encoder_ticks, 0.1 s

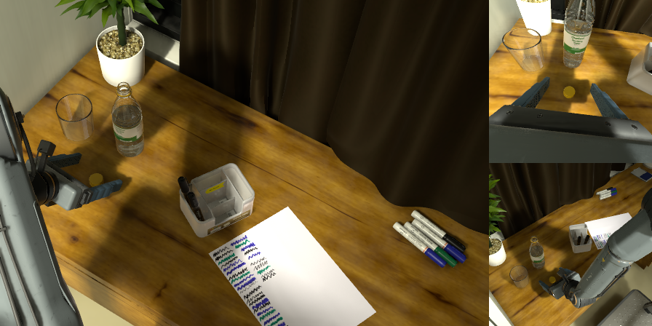R joints -54 38 126 -108 43 -20, 533 346 36, 76 -5 -64, -7 -100 0, 105. Torso joints 568. Camera -92 -305 1362, 51 24 -82, 51 -86 6
1436,2480,3480,817,2537,1822,105,568

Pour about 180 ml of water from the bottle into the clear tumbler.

1472,2443,3490,757,2518,1801,105,568
